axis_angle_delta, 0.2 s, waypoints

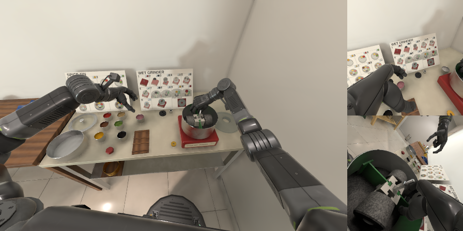R 589 -72 149, 19 12 -97, -28 96 6, 16, tips 15 31 125, 24 62 125, 6 61 125, -10 41 63, -22 40 56. L 476 259 283, 12 -46 -88, -97 -26 0, 72, tips 15 -3 124, 24 -90 125, 7 -90 125, -10 -40 66, -22 -39 59. Base. Head 7 47. Camera 72 11 661, 68 8 -73, 12 -99 0

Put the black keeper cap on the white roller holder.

right position: 0.0 0.0 0.2; rotation: 0.01 0.65 -0.76 0.7; gripper: 1.6; thumb: 0.0 0.0 -0.1; index: -0.1 0.0 0.0; middle: 0.0 0.0 0.0; ring: 0.0 0.0 0.2; little: 0.0 0.0 0.2
left position: 0.0 0.0 -0.1; gripper: 7.3; thumb: 0.0 0.0 0.0; index: 0.0 0.0 0.0; middle: 0.0 -0.1 0.0; ring: 0.0 0.0 0.0; little: 0.0 0.0 0.0
base: 0.0 0.0 0.0
